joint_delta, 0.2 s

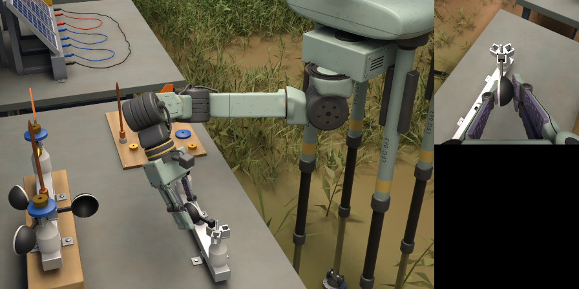R joints 45 88 -66 87 -69 97 -49, 759 72 123, -7 49 -87, 99 11 -2, 22. Torso joints 599. Base. Camera 1331 821 859, -56 -65 -51, -75 66 -1

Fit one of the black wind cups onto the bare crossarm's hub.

R501497497502497498499496 B500500500
